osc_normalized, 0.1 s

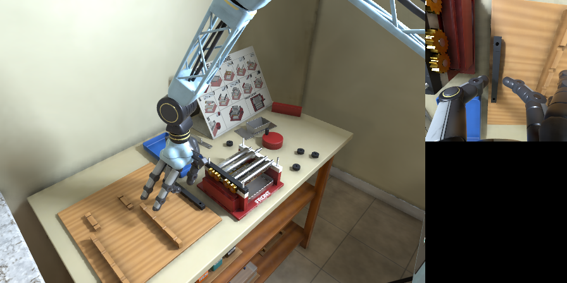R 754 126 58, 1 3 -100, 15 99 3, 28, tips 0 -27 176, 30 124 157, 0 24 178, -30 124 157. Base. Camera 274 586 697, 50 -64 -59, -80 -60 -3

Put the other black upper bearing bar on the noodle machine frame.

[-0.001, 0.003, -0.013, 0.000, 0.000, 0.000, 0.64, 0.000, 0.000, 0.000, 0.000, 0.000, 0.000, 0.000, 0.000, 0.000, 0.000, 0.000, 0.000, 0.000, 0.000, 0.000]
